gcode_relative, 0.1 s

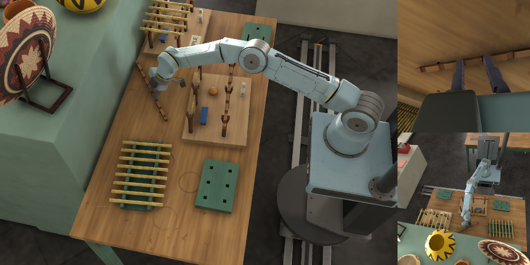R 821 -81 42, 34 24 -91, 59 -81 0, 34. Base. Camera 459 825 1294, 10 -52 -85, -98 -19 0

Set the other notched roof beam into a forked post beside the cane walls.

G91 G1 X0.9 Y-0.4 Z-4.8 A0.0 B0.0 C0.0 S33.3
